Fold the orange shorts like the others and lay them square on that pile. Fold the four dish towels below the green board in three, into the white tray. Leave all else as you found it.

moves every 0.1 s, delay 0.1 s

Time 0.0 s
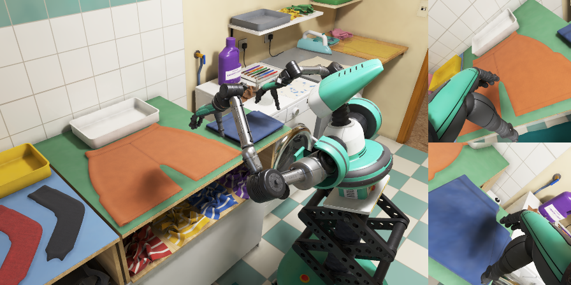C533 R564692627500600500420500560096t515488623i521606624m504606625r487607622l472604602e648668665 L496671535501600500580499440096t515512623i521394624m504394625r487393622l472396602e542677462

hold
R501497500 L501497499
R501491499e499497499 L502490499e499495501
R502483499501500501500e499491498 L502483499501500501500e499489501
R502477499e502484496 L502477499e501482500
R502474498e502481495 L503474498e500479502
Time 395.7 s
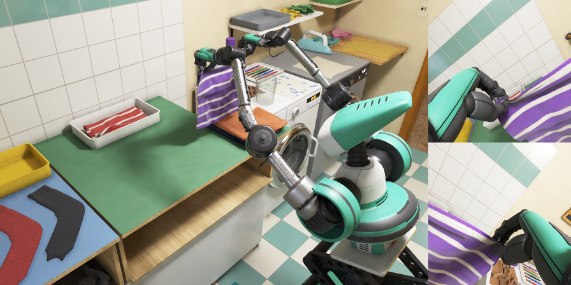C533 R529631628461587531439450561000t515540623i523555625m506554624r490543556l478542551e625656577 L488631587468586539561550439000t516461624i524448626m506450625r490457556l478458551e539655490

B501501500
B504503500
B507506500
B510509500
B512511500
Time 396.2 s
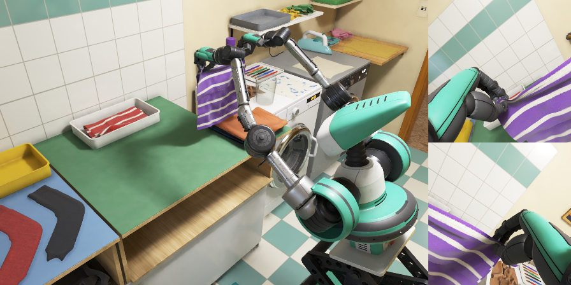C533 R526631628461587531439450561000t515540623i523555625m506554624r490543556l478542551e621656577 L485631588468586539561550439000t516461624i524448626m506450625r490457556l478458551e535655490

B515514500
B518516500
B521519500
B524521500
B526523500
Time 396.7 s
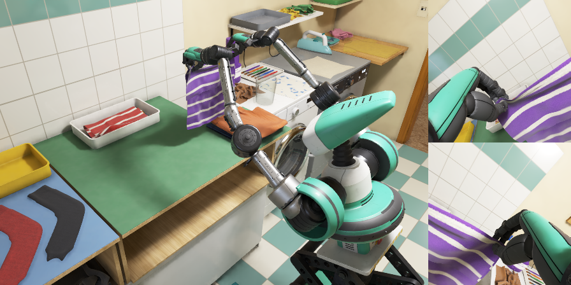C533 R514631629461587531439450561000t515540623i523555625m506554624r490543556l478542551e607656578 L473631588468586539561550439000t516461624i524448626m506450625r490457556l478458551e521655491

B527524500
B529525500
B531527499
B532529499
B533530500
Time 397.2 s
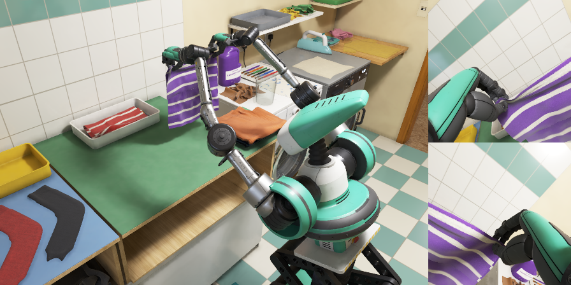C533 R493631631461587531439450561000t515540623i523555625m506554624r490543556l478542551e586656579 L452631590468586539561550439000t516461624i524448626m506450625r490457556l478458551e499655493

B534530500
B534530500
B534530500
B534530500
B534530500
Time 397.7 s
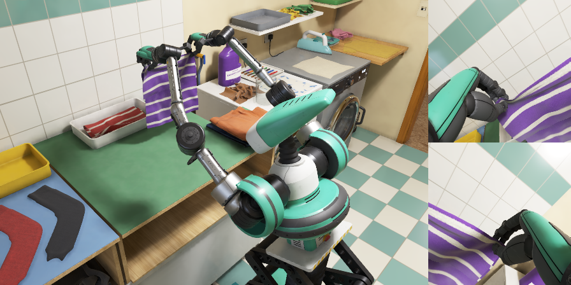C533 R468631632461587531439450561000t515540623i523555625m506554624r490543556l478542551e561656581 L426631591468586539561550439000t516461624i524448626m506450625r490457556l478458551e474655494

B534530500
B533529500
B531528500
B529526500
B528525499
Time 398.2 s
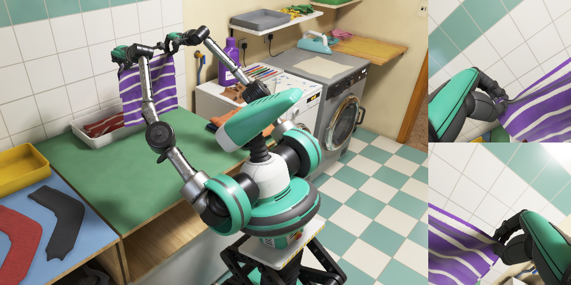C533 R443631634461587531439450561000t515540623i523555625m506554624r490543556l478542551e537656582 L402632593468586539561550439000t516461624i524448626m506450625r490457556l478458551e451655496

B526523499
B524521500
B521519501
B519517500
B516515500
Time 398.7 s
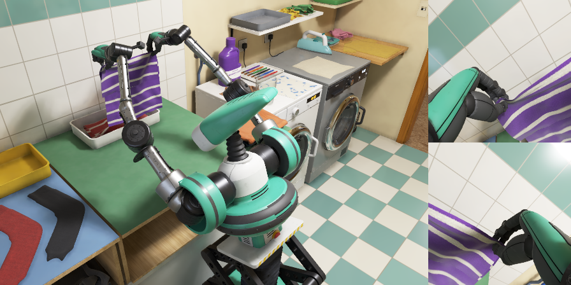C533 R426631635461587531439451561000t515540623i523555625m506554624r490543556l478542551e521656583 L384632594469587539561550439000t516461624i524448626m506450625r490457556l478458551e434655497

B514512500
B511509500
B507506500
B504504500
hold
